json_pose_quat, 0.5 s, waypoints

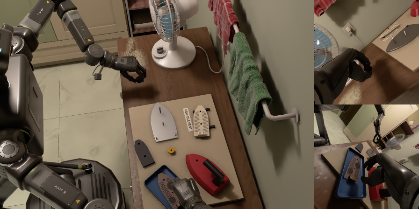R 521 -338 82, 7 33 -94, -30 91 30, 26, tips 15 26 124, 24 67 126, 7 67 125, -10 40 65, -21 40 59. L 455 213 73, 37 -8 -93, -90 21 -37, 20, tips 15 -29 124, 23 -62 126, 6 -65 126, -10 -41 64, -21 -39 58. Camera 422 -836 1343, 6 58 -82, 98 -19 -6
{"right": {"position": [0.521, -0.338, 0.082], "rotation": [0.060, -0.145, 0.974, 0.163], "gripper": 0.026, "thumb": [0.015, 0.026, 0.124], "index": [0.024, 0.067, 0.126], "middle": [0.007, 0.067, 0.125], "ring": [-0.010, 0.040, 0.065], "little": [-0.021, 0.040, 0.059]}, "left": {"position": [0.455, 0.213, 0.073], "rotation": [0.120, -0.610, 0.769, -0.148], "gripper": 0.020, "thumb": [0.015, -0.029, 0.124], "index": [0.023, -0.062, 0.126], "middle": [0.006, -0.065, 0.126], "ring": [-0.010, -0.041, 0.064], "little": [-0.021, -0.039, 0.058]}}

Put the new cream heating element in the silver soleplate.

{"right": {"position": [0.620, -0.160, 0.103], "rotation": [0.088, 0.036, 0.988, 0.122], "middle": [0.007, 0.068, 0.126], "little": [-0.021, 0.039, 0.060]}, "left": {"position": [0.456, 0.213, 0.073], "gripper": 0.017, "thumb": [0.015, -0.031, 0.124], "index": [0.023, -0.061, 0.125], "middle": [0.006, -0.063, 0.125]}}
